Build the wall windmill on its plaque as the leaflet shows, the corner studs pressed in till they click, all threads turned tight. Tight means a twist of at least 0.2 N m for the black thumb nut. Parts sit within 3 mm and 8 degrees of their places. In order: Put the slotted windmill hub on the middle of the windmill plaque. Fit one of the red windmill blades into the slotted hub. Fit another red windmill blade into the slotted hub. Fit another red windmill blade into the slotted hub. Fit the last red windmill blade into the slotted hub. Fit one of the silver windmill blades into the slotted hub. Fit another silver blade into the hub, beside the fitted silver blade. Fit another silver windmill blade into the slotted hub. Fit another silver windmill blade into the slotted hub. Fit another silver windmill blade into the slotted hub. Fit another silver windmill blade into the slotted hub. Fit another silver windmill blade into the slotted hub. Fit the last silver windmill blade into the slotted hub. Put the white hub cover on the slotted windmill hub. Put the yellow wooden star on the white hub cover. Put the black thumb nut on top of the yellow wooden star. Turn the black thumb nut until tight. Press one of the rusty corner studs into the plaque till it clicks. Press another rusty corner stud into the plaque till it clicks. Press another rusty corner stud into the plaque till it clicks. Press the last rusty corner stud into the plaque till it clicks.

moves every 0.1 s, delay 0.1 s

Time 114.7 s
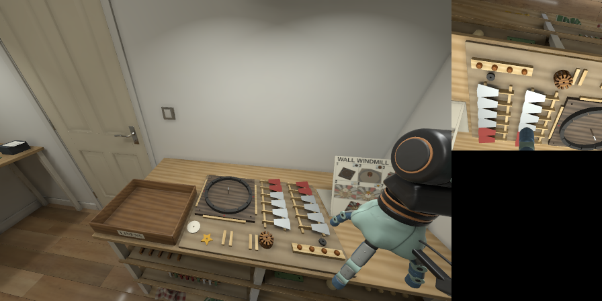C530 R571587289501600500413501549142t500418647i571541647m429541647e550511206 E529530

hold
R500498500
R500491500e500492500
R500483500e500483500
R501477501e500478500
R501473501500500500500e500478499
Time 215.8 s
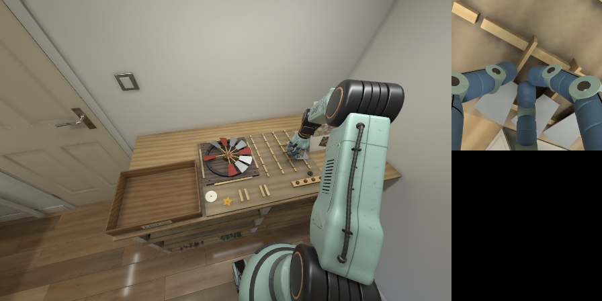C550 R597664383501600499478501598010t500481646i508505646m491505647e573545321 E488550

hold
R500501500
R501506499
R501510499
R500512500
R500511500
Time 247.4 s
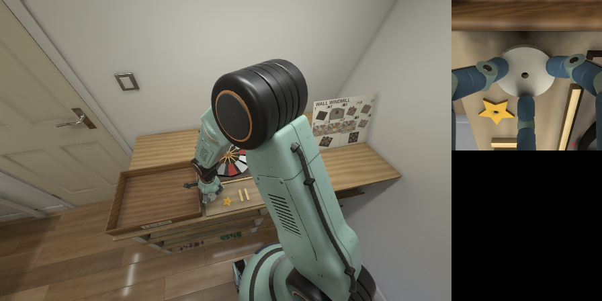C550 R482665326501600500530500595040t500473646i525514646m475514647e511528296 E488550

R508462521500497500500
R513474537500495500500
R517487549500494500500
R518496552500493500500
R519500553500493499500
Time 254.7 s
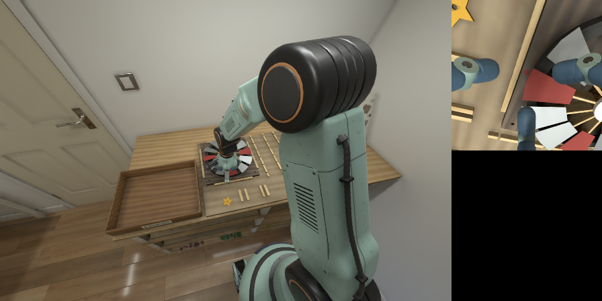C550 R501652343501600500499500600049t500467635i528516634m472516633e527522297 E488550

R499500470t500500499
R499500471499499500500t500501497i499499499m501499499
R499503471t500504497i494497498m505497498
R500507472500499500500t500501497i501500500m499500500
R500513476i502501501
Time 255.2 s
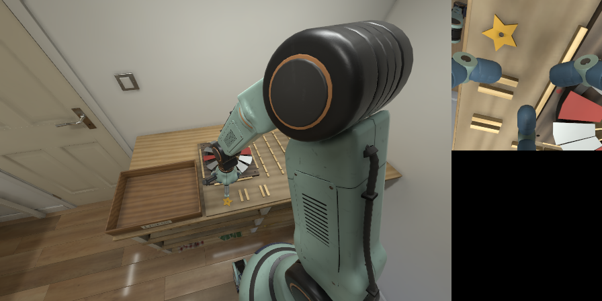C550 R501653327501600500497500600043t500468635i524514631m476514631e527517289 E488550

R499520482500499500500t500500499
R499525489
R500525495
R500522498
R500518499
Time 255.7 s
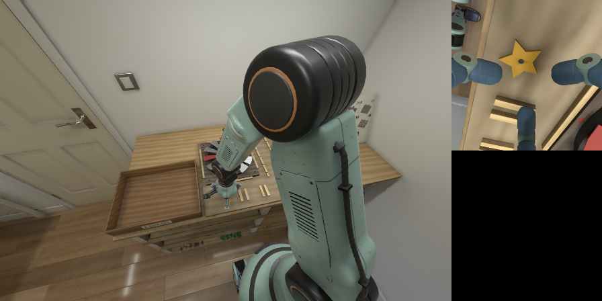C550 R501665320501600500496500600047t500469633i527516633m473515632e522521293 E488550

R500513500t500500499
R501508501
R501504501
hold
hold
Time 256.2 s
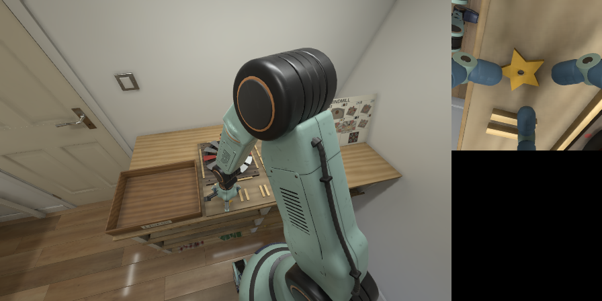C550 R501670320501600500496500600047t500469632i527516633m473515632e519525297 E488550

hold
R499506499500499500500
R499512499
R500514499
R500513500
R500508500
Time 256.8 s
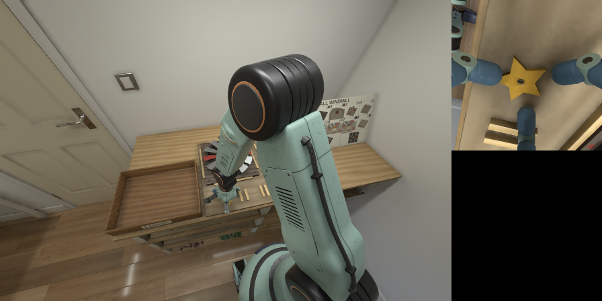C550 R501674320501600500495500600047t500469632i527516633m473515632e517528300 E488550

hold
hold
Rt500504500i496498500m504498500
hold
Ri496498500m504498500
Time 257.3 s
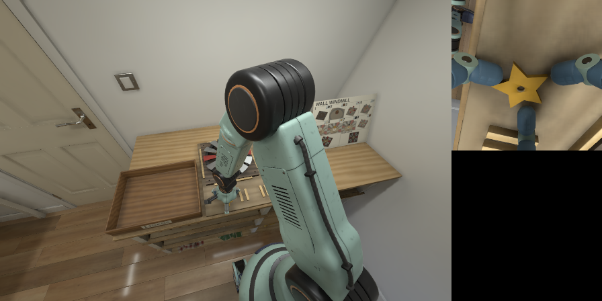C550 R501676320501600500495500600043t500471632i526515633m474515632e516529302 E488550

Rt500506500i496497500m504498500
Ri496497500m504498500
Ri496497500m504498500
Rt500503500i495498500m504498500
Rt500499499i497499498m502499498
Rt500501498i495498497m505497497
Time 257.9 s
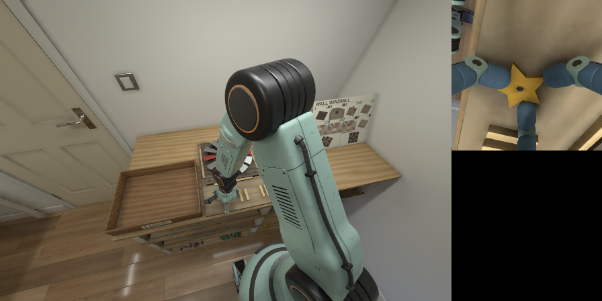C550 R500676320501600500495500600032t500476633i521512633m479512633e516529301 E488550

Ri496498497m504498497
Rt500501499i497499498m503499498
R500498500t500501500
R500495500
R500488500
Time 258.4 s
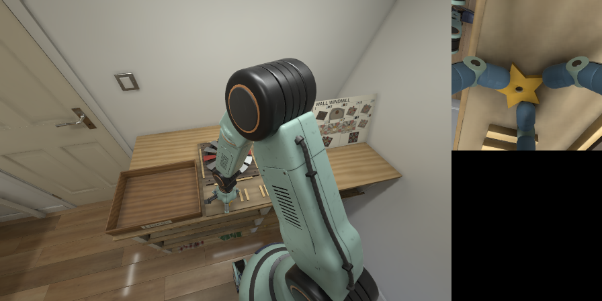C550 R501675320501600500495500600033t500476632i521511632m478511632e516529301 E488550

R500480500
R500466503
R500456508500499500500
R500462525500495500500t500501499
R500474543499492500500m504499499
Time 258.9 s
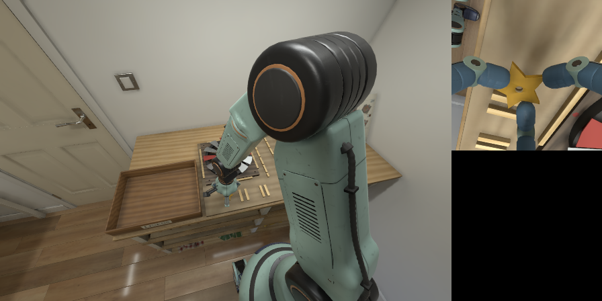C550 R501659323500600501493499600033t500476632i521511632m478511632e523520292 E488550

R500488554499491500500t500502499i496498498
R500497557500491500500
R501500557501490500500t500501500i497499499
R501501556501490500500t500501499i496499498m504499498
R500501557501491500500
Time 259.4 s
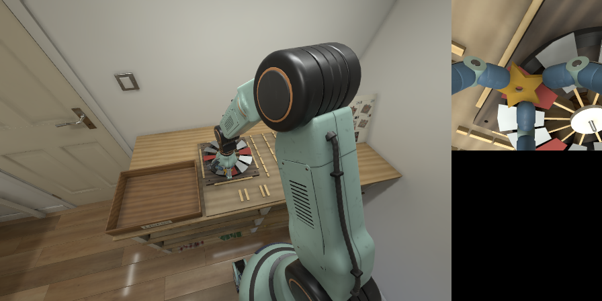C550 R501654355500600500474500597033t500476632i521511632m479512633e526526303 E488550

R500500557501491499500
R501500554501491499500t500502499i496498498
R501502548501491500500m505498498
R500506534501494500500
R499509518501497500500
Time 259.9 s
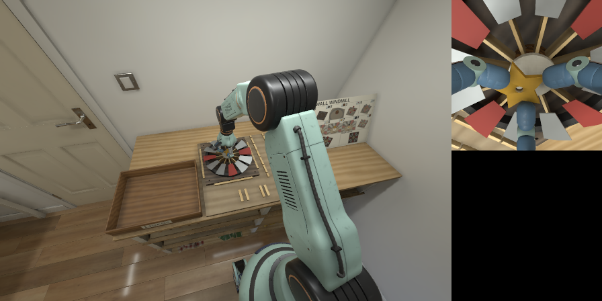C550 R502655381501600500460501592033t500476632i521511632m479512633e525538315 E488550

R500506506m504499498
Rt500501500i497499499m503499498
hold
hold
R499501500
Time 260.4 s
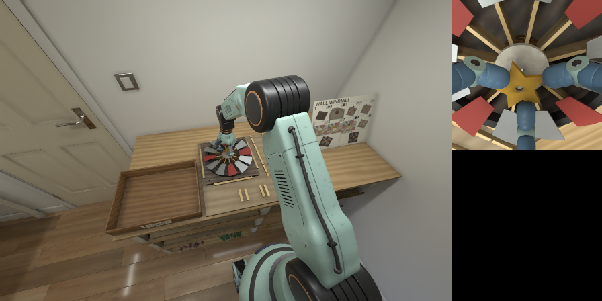C550 R502657383501600500459500591033t500476632i521511633m479511632e525542318 E488550

R498502500501499501500
R499503500
R500503500
R500505500
R500507500
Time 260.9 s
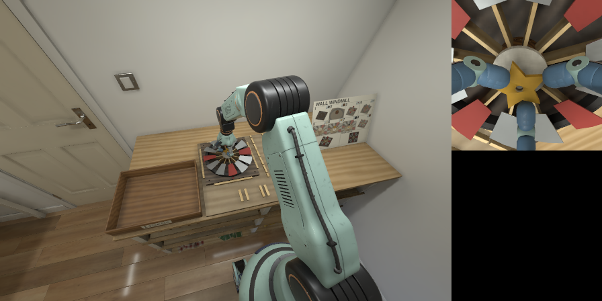C550 R501658383500600501458499591033t500476632i521511633m479511632e525542318 E488550

R500509500
R500509500
R500507500
R500506500
hold
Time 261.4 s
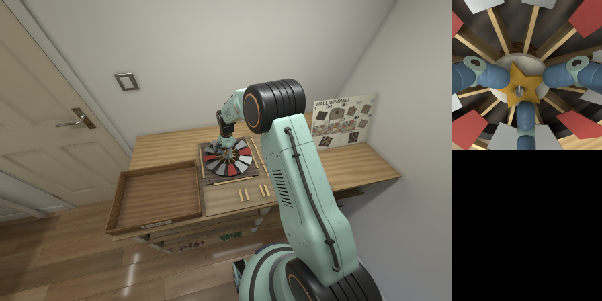C550 R501662383500600501458499591033t500476632i521511633m479511632e524544319 E488550

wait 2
Ri498499499m501500499
Rt500499500i499500500m501500500
Rt500498500i502501500m498501500
Rt500496500i504502500m496502500
hold
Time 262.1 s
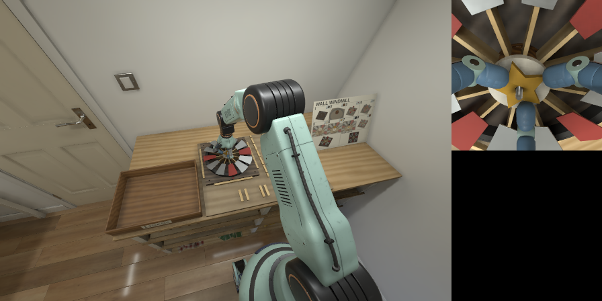C550 R501663383500600501458499591034t500474632i522512633m478512632e524544320 E488550

Rm498502500
Ri501501500
Ri500501500
R500499500
R500497500
R500494500
R500491500
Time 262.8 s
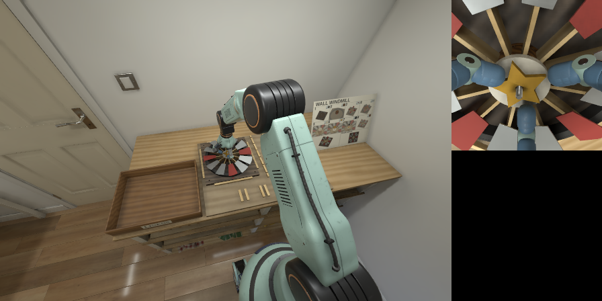C550 R501662383500600501458499591041t500471632i525514633m475514632e524544319 E488550

R502486500
R506480499499499500500
R518480496499496500500
R537485492499491500500
R550492489499488500500
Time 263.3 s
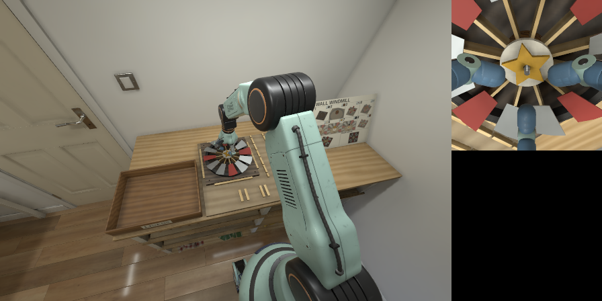C550 R507653382500600501454499589041t500471632i525514633m475514632e530537315 E488550

R556497488499487499500
R557499488498487499500
R556500488498487499500
R555500489498488499500
R557500488498487499500
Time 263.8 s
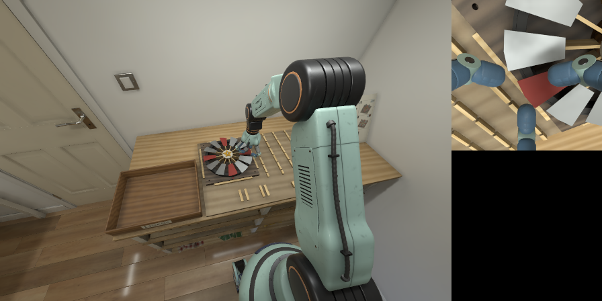C550 R537652375501600498434502575041t500471632i525514633m475514632e544530312 E488550

R556500488498487499500
R556500488498487499500
R556500488499487500500
R556500488499487500500
R555500488498488499500
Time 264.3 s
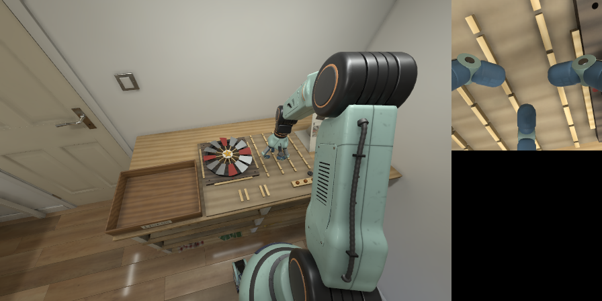C550 R565652369501600496419504559041t500471632i525514633m475514632e556529310 E488550

R556500489498488499500
R556500489498487500500
R556501488498487500500
R555503488498487499500
R553508489499488499500
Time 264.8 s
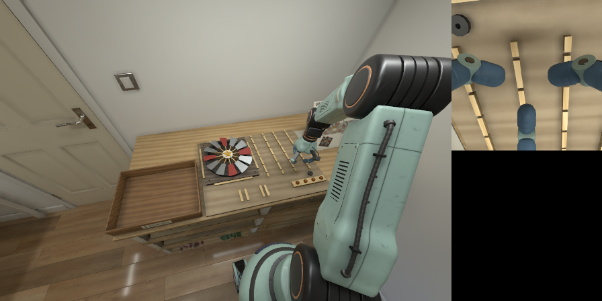C550 R596652362502600493407504538041t500471632i525514633m475514632e570530309 E488550

R544520491499490500500
R528535494499494500500
R513538497499497499500
R503529499
R500515500
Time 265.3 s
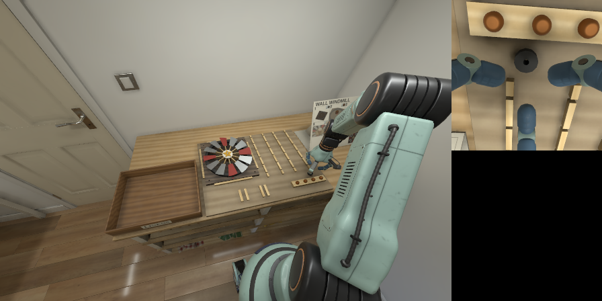C550 R615665358503599490403505523041t500471632i525514633m475514632e582539313 E488550

R500506500
hold
hold
hold
R499505500501504500500t500502500i498499499m502499499
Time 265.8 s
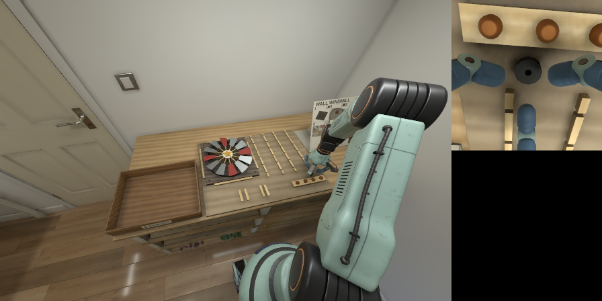C550 R615669358503599491403506523041t500471632i525514633m475514632e583542315 E488550

R499510499502507500500t500504499i495497498m505498498
R500513499501505500500t500501500i498499499m501499500
R500513499t500503499i496498499m503498499
R500509500500501500500t500499501i501501501m499501501
Rm499501501
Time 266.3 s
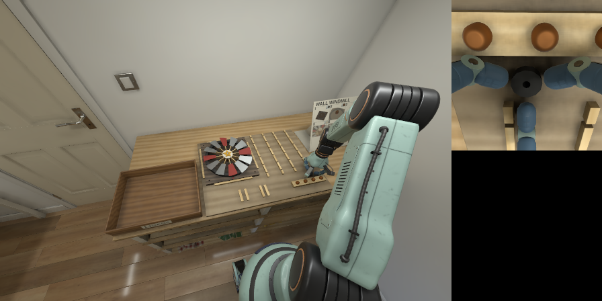C550 R615675358503600492405505530034t500475632i521512631m478512631e584544316 E488550

Rt500499501
hold
Rt500506500i496498500m504498500
hold
Rm504498500
Rt500503500i496498500m504497500
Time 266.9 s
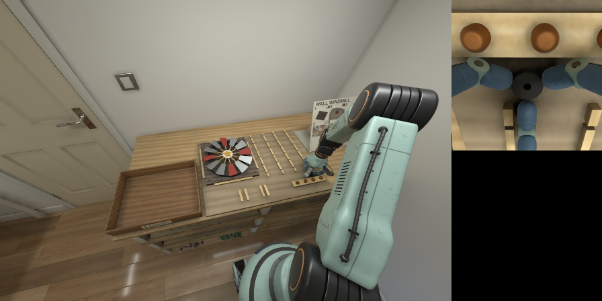C550 R615675358503600492405505530029t500478633i520512632m480512632e584545316 E488550

Rt500498500i501500500
Rm504497500
Rm504498501
Rm504498500
Rm504498500
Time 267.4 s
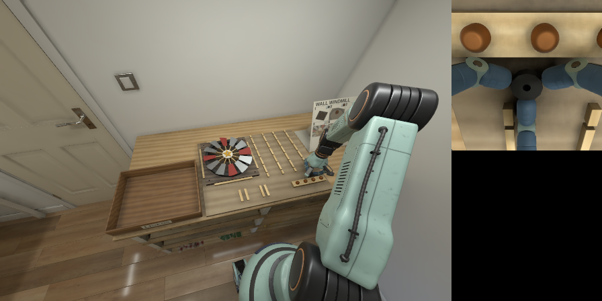C550 R615675358503600492405505530026t500477633i520512632m485508633e584545316 E488550

Rm505497500
hold
Rm505497500
Rm505497500
Rm505497499
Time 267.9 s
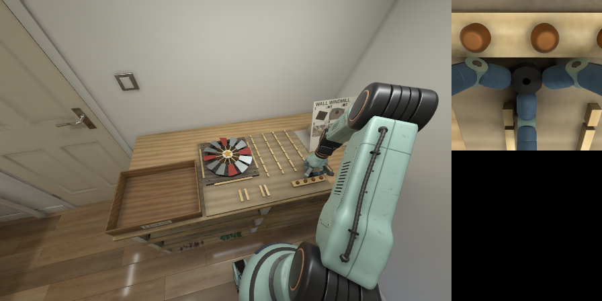C550 R615675358503600492405505530022t500477633i520512632m491505633e584545316 E488550

Rt500502500i499500500m501499499
Rt500504498i496498498m503498496
Rt500506498i494497497m504498496
hold
Rt500505498i494496497m504497497
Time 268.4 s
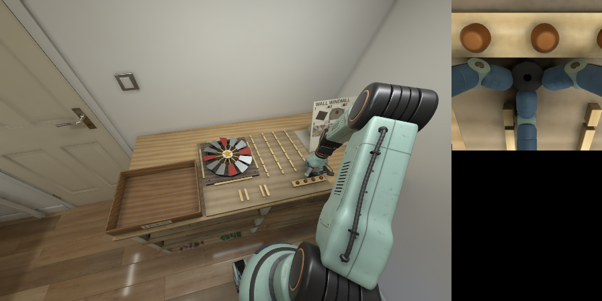C550 R615675358503600492405505530018t500479632i519512632m495503631e584545316 E488550

R500498500t500505497i493495496m505497496
R500495500t500506497i492494496m506496496
R500488500
R499479500
R496465501500498500500t500507496i493493495m503498498
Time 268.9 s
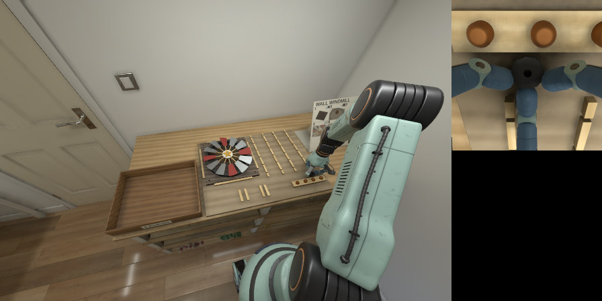C550 R615670358503600492405505530014t500479633i518512632m498501629e583541314 E488550

R490456502500495500500m501500500
R474463506500486501500i493492494m500500501
R457477509500478501500t500508495i492491493m501500500
R447489511501473501500i493491494m500500501
R444497512501471501500t500506496i494491495m498501502
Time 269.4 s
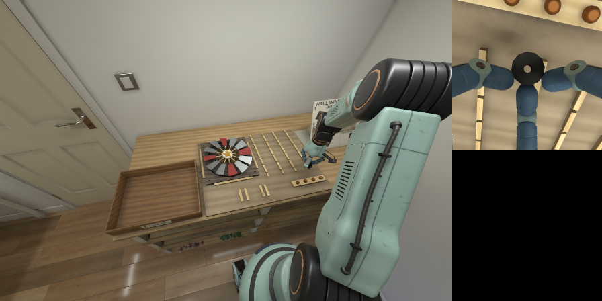C550 R598654362504600494400504500013t500479633i518513632m499501629e571530309 E488550

R444500512501471501500
R444500512501472501500t500507496i494490494m499501502
R444500511500472501500t500506496i495492495m502499497
R443500512500471501500t500505497i498493497m501500499
R443500513501471501500i496493496m501499498
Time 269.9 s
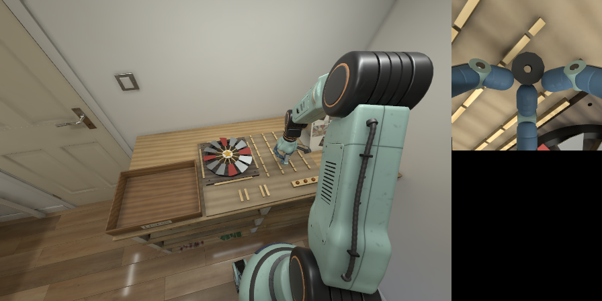C550 R570654368506600497412504453014t500479633i518512632m498501629e558528310 E488550

R445500512501471501500t500506496i495492495m501499499
R444500511500471500500t500507496i494491494m502498498
R444500512500471500500t500508495i493490493m503498497
R445500512500472500500i492490493m503498498
R444500512500472500500t500509494i491489492
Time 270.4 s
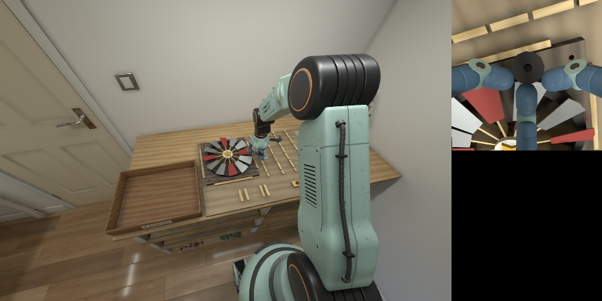C550 R537654375507600501454504411013t500479633i518512632m500500627e541531312 E488550

R443500512500471500500
R444501511500471499500
R447500511501473499500
R452501510501476499500
R467505507500483500500
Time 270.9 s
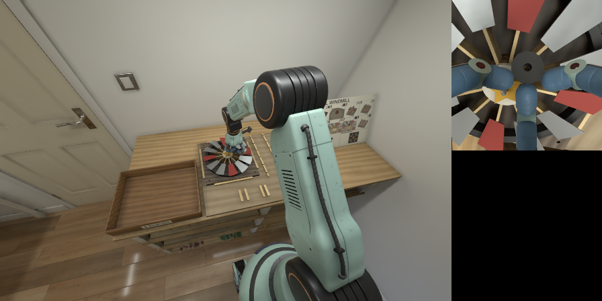C550 R510654381508600505500505400013t500479633i518512632m500500627e529536314 E488550

R483508504500491500500
R494506502t500508495i493489493m501501500
Rt500507496i495490495m499502502
hold
hold
